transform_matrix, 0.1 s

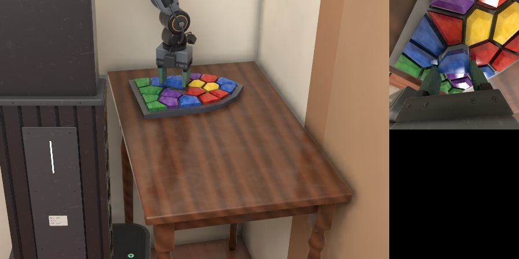R 186 -303 839, 0 -1 -100, -36 -93 1, 60. Base. Camera -1548 -253 1680, 86 -6 -50, -5 -100 3
matrix: 0.933 -0.359 -0.002 0.186 -0.359 -0.933 -0.006 -0.303 0.000 0.006 -1.000 0.839; gripper: 0.060
base: 0.000 0.000 0.000

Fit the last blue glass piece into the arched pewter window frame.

matrix: 0.933 -0.359 -0.001 0.186 -0.359 -0.933 -0.007 -0.303 0.001 0.007 -1.000 0.834; gripper: 0.053
base: 0.000 0.000 0.001
